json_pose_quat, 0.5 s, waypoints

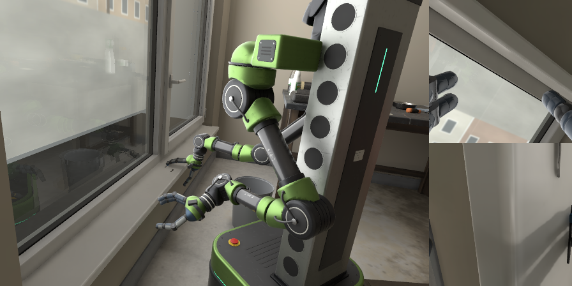R 687 129 338, 49 56 -66, 44 50 75, 126, tips 0 -75 146, 12 74 146, -12 74 146. L 211 429 434, 56 78 -26, -79 41 -46, 80, tips 0 49 146, 12 -48 147, -12 -48 147. Camera -583 794 967, 78 -55 -29, -55 -83 10
{"right": {"position": [0.687, 0.129, 0.338], "rotation": [0.143, 0.323, 0.853, 0.385], "gripper": 0.126, "thumb": [0.000, -0.075, 0.146], "index": [0.012, 0.074, 0.146], "middle": [-0.012, 0.074, 0.146]}, "left": {"position": [0.211, 0.429, 0.434], "rotation": [0.591, -0.523, 0.599, 0.136], "gripper": 0.080, "thumb": [0.000, 0.049, 0.146], "index": [0.012, -0.048, 0.147], "middle": [-0.012, -0.048, 0.147]}}

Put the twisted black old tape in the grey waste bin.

{"right": {"position": [0.682, 0.102, 0.337], "rotation": [0.142, 0.324, 0.854, 0.382], "index": [0.012, 0.070, 0.148], "middle": [-0.012, 0.070, 0.148]}}
